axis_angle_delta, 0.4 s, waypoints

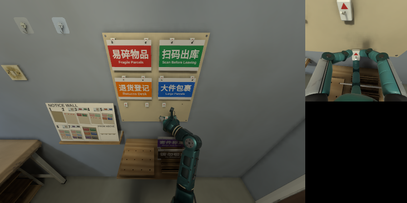R 163 574 273, -2 90 -43, 86 -20 -47, 21, tips 0 -19 151, 16 9 151, -17 10 151. Base. Head 86 33. Camera 36 89 734, 6 84 -54, 100 -7 0

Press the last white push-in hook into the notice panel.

position: 8.7 -2.4 7.2; rotation: 0.98 -0.07 -0.19 24.9; gripper: 0.6; thumb: 0.0 2.4 -1.3; index: -2.7 -1.8 -2.1; middle: 2.7 -1.8 -1.9
base: 0.0 0.0 0.0
